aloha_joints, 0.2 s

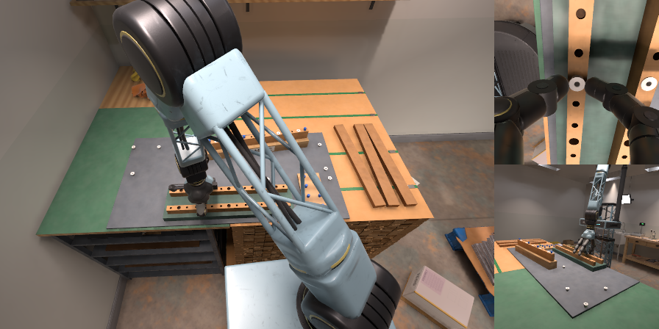R joints -45 40 -9 124 21 17 22, 476 315 87, 0 1 -100, 100 -7 0, 16, tips 0 -20 176, 30 111 168, 0 19 179, -30 111 168. Torso joints 727. Camera 14 195 939, 60 -7 -80, -11 -99 0
[-0.780, 0.694, -0.157, 2.169, 0.361, 0.300, 0.384, 0.10, 0.000, -0.020, 0.176, 0.030, 0.111, 0.168, 0.000, 0.019, 0.179, -0.030, 0.111, 0.168, 0.727]

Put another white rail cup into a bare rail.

[-0.782, 0.685, -0.162, 2.168, 0.358, 0.310, 0.385, 0.15, 0.000, -0.025, 0.176, 0.030, 0.112, 0.167, 0.000, 0.024, 0.179, -0.030, 0.112, 0.167, 0.727]
